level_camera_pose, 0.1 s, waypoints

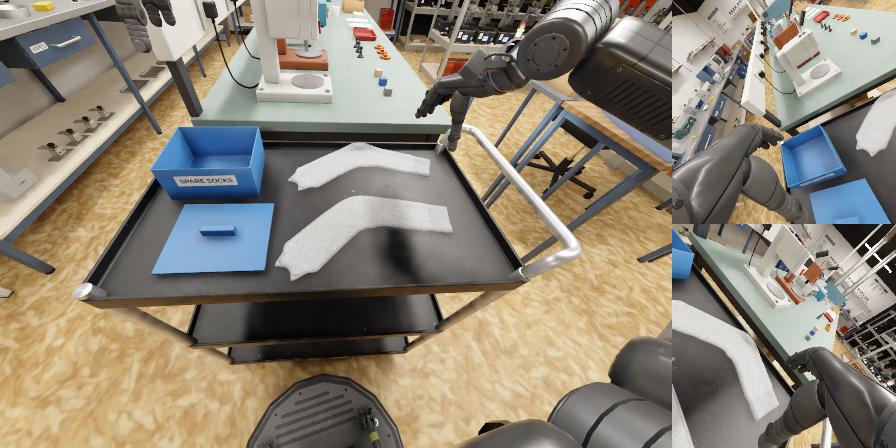R 229 236 463, 2 99 14, -38 -12 92, 96, tips 15 -12 123, 21 106 124, 4 106 125, -13 107 122, -28 104 102. L -208 69 340, 0 100 0, 26 0 -96, 96, tips 15 12 123, 21 -106 124, 4 -106 125, -13 -107 122, -28 -104 102. Base. Head -16 40. Camera 1228, 4 78 62, 100 -5 0
R557559366502599514462488592096t500500500i500500500m500500500r500500500l500500500 L448517335500600500526500404096t500500500i500500500m500500500r500500500l500500500 B500500500 E500500

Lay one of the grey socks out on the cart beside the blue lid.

R559560363500600504470496595096 B499500501 E500499
